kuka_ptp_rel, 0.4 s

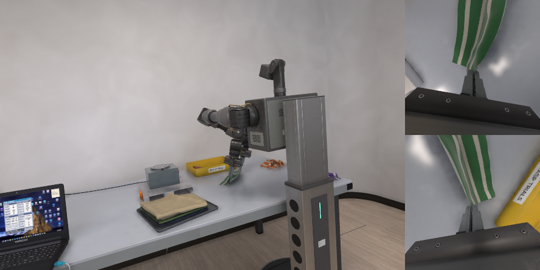R joints 92 5 -121 87 -47 -7 40, 562 -23 75, 20 18 -96, 72 64 27, 3. L joints 94 6 -128 128 -72 -24 -17, 387 171 74, 20 18 -96, -71 -65 -27, 3. Torso joints 765. Base. Camera -990 898 545, 92 -37 -12, -38 -92 -11

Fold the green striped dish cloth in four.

R: PTP_REL {A1 -4.40, A2 6.99, A3 -2.35, A4 9.85, A5 8.97, A6 -14.44, A7 -2.93}
R: GRIP(4.5)
L: PTP_REL {A1 -3.46, A2 -17.04, A3 -8.98, A4 -2.42, A5 -1.79, A6 -2.25, A7 17.44}
L: GRIP(3.8)
SET_torso({t1 2.5})
